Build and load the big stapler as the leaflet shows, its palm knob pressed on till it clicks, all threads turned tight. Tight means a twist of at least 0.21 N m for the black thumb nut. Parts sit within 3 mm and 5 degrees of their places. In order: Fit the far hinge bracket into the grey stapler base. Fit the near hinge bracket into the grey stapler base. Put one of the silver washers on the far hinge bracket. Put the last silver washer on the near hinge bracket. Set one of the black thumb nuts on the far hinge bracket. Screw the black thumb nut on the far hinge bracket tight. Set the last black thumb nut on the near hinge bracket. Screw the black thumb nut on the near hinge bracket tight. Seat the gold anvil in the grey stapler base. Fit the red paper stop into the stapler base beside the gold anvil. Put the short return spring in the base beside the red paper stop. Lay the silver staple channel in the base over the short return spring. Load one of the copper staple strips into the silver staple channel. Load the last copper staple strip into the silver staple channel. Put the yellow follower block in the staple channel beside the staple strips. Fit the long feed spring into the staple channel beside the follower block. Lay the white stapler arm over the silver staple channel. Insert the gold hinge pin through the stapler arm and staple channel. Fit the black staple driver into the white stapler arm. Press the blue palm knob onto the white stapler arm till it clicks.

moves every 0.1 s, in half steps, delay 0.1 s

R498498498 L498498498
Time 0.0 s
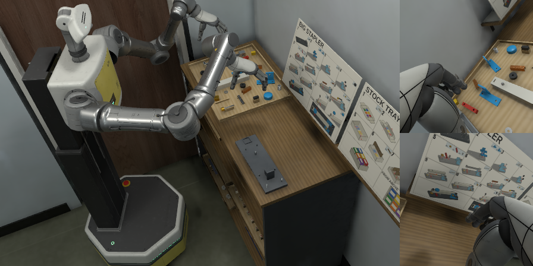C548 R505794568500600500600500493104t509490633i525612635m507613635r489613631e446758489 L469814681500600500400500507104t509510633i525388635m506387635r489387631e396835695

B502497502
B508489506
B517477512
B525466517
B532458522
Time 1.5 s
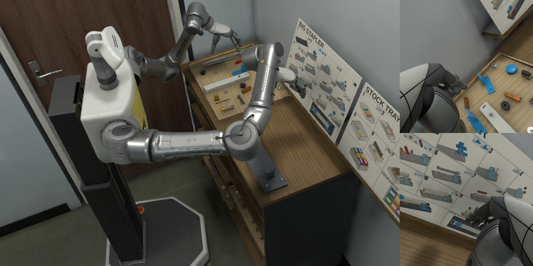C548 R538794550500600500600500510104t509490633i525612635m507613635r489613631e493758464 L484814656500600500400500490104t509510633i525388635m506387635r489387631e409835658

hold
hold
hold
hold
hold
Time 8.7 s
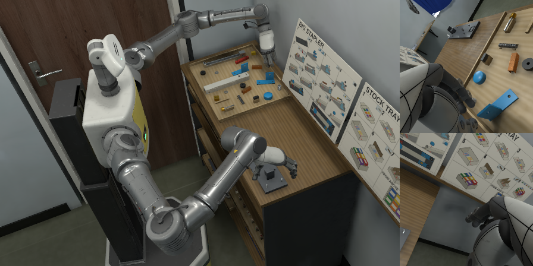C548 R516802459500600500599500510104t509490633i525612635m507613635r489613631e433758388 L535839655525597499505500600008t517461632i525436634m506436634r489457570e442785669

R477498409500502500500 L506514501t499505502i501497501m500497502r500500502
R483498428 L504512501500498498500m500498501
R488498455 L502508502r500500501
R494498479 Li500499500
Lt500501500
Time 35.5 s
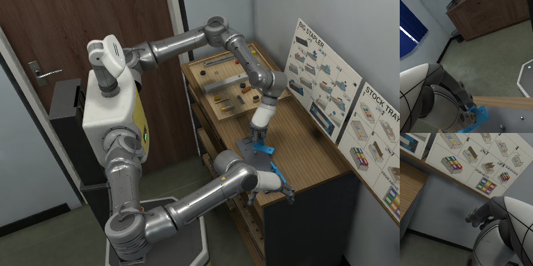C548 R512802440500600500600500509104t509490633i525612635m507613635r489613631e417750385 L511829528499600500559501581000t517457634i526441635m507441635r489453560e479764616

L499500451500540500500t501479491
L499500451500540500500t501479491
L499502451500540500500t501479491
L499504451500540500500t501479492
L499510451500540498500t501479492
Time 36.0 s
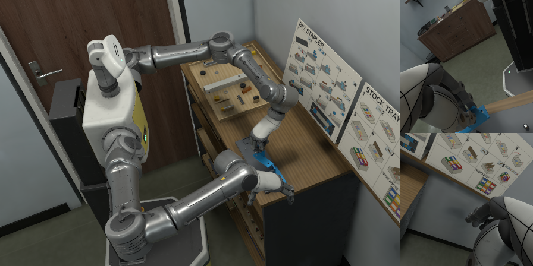C548 R512802440500600500600500509104t509490633i525612635m507613635r489613631e417750385 L511830515498600500584502554000t517457634i526441635m507441635r489453560e482769593

L500514453500540498500t501479491
L498522458502538500500t501479491e490520390
L497534472502526500500t501479491e489518417
L497542484500512498500t501479491
L498538498t501479491
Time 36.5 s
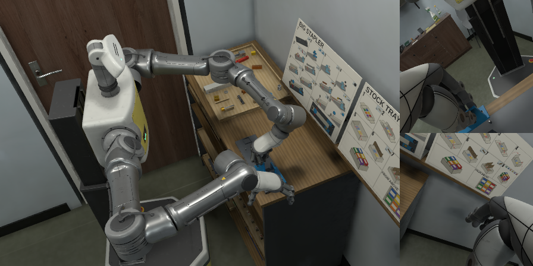C548 R511802440500600500600500509104t509490633i525612635m507613635r489613631e417750385 L512838506498600500595502531000t517457634i526441635m507441635r489453560e480774573

L498524502t501479491
Lt501479491
L496502501t501479492
Lt501479492
Lt501479491
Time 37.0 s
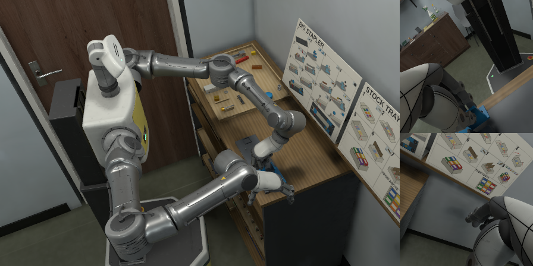C548 R512802440500600500600500509104t509490633i525612635m507613635r489613631e417750385 L512842505499600500595501531000t517457634i526441635m507441635r489453560e480776572

Lt501479491
Lt501479491
L497496505t501479491
L495496505t501479491
L495496505t501479491
Lt501479491
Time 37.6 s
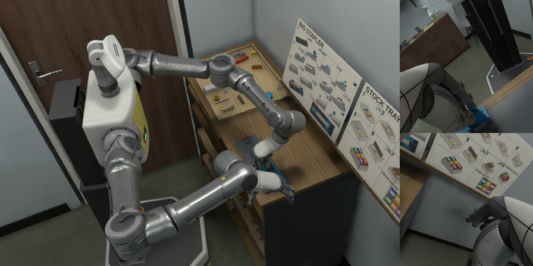C548 R512802440500600500600500509104t509490633i525612635m507613635r489613631e417750385 L511841506499600500595501531000t517457634i526441635m507441635r489453560e480776573

Lt501479492
Lt501479492
L498498502500502502500t501479492
L501500504499500504500t501479491
L503502504497500507500t501479491
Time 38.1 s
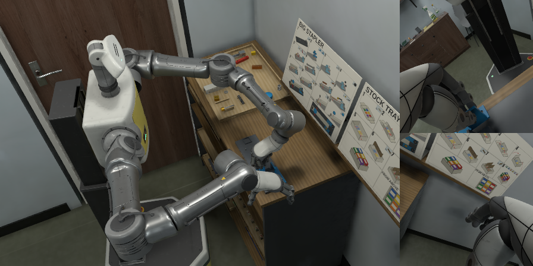C548 R512802440500600500600500509104t509490633i525612635m507613635r489613631e417750385 L512841506498600500595502530000t517457634i526441635m507441635r489453560e480777572

L505502503497498507500t501479491
L502502502t501479491m498511494
L500502502t501479491
L496502501t501479492m499510495
Lt501479492
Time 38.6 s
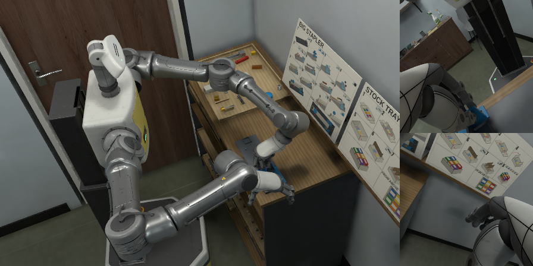C548 R512802440500600500600500509104t509490633i525612635m507613635r489613631e417750385 L513843506494600498595506531000t517457634i526441635m506442635r489453560e479778569

L496502501t500479492
L496504501t500479491
L496506501t500479491
L496506503t500479491
L496508503t500480492
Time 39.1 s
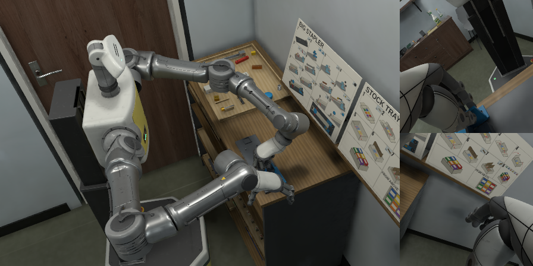C548 R512802440500600500600500509104t509490633i525612635m507613635r489613631e417750385 L513844506494600499595506531000t517457634i526441635m506441635r489453560e479779568

L496510503t500480492
L496510503t500480492
L497508505t500480492
L496508503t500480492
L496506503t500480492
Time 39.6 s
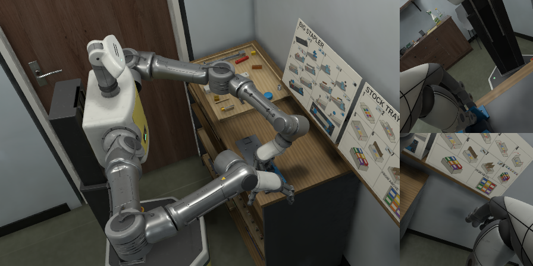C548 R512802440500600500600500509104t509490633i525612635m507613635r489613631e417750385 L513847506494600499595506531000t517457634i526441635m506441635r489453560e479781568

L496504503t500480492
Lt500480492
Lt500480492
Lt500480492
Lt500480492
Lt500489496i499506498m500506497
Lt500499500i500501500m500501500
Lt500501500i500499500m500499500
hold
Lt500500499i500499500m500499500
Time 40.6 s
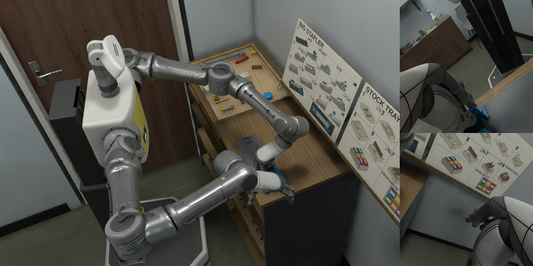C548 R512802440500600500600500509104t509490633i525612635m507613635r489613631e417750385 L513848506494600499595506531003t517459634i526439636m507440636r489453560e479782567

Lt500501500i500499500m500499500
Lt499504500i500495500m500496500
Lt499506500i499494499m500494499r500502505
Li500496500m500495500r500503507
Li500499500m500498500r500503507
Lr500501506
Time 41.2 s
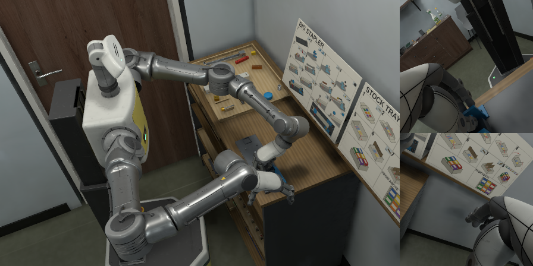C548 R512802440500600500600500509104t509490633i525612635m507613635r489613631e417750385 L513848506494600499595506531015t516465634i526433635m507434635r489456567e479782567

hold
L494490503r500500503
L494476503
L496460503
L496444503e503470493
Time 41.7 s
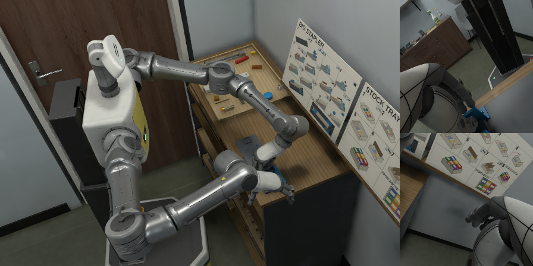C548 R512802440500600500600500509104t509490633i525612635m507613635r489613631e417750385 L513844506495600499595506531015t516465634i526434635m507434635r489456571e479780569

L496440503e501462494
L496444503
L496458503
L496478503
hold
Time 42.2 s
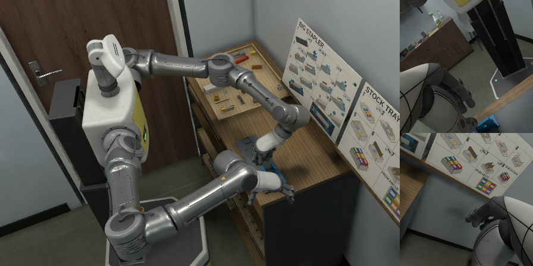C548 R512802440500600500600500509104t509490633i525612635m507613635r489613631e417750385 L513833506495600498595506531015t516465634i526434635m507434635r489456571e480772570

hold
hold
L494498503
hold
B497493500
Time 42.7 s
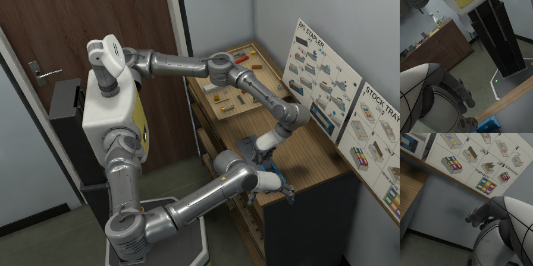C548 R512802440500600500600500509104t509490633i525612635m507613635r489613631e417749385 L513833506494600499595506531015t516465634i526434635m507434635r489456571e480772570

B492480499
B486466499
B482457499
B480454499
B482457499
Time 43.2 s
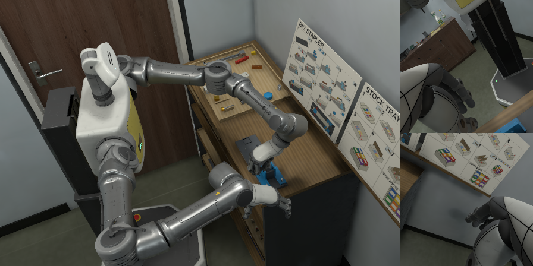C548 R506802422500600500600500509104t509490633i525612635m507613635r489613631e411749368 L507833487494600499595506531015t516465634i526434635m507434635r489456571e475772553

B486467499
L501498514498500500500 B492482499
hold
L498498511
hold
